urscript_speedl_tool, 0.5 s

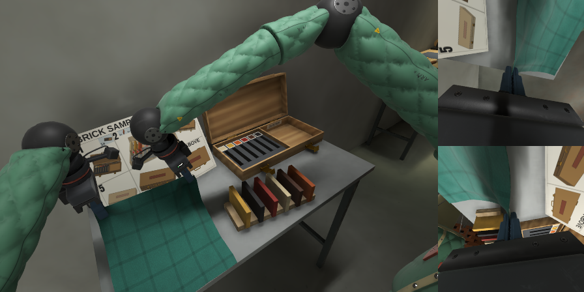R -110 433 480, 29 94 18, -54 1 84, 2. L -309 422 350, 8 100 4, 54 -1 -84, 2. Camera 577, -3 56 83, 100 5 0

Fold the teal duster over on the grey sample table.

speedl(in_tool([-0.001, 0.054, -0.005, 0.00, 0.00, 0.00]), a=5) # right
rq_move(254) # right
speedl(in_tool([0.000, -0.056, -0.003, 0.00, 0.00, 0.00]), a=5) # left
rq_move(255) # left
